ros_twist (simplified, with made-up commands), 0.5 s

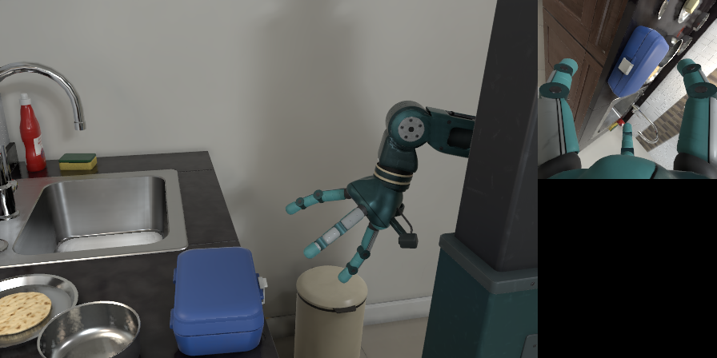R 122 211 125, 6 77 -64, 5 63 77, 148, tips 0 -85 153, 73 42 153, -73 42 153. Camera -542 452 525, 90 -21 -38, -22 -97 2

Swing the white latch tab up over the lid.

finished: true
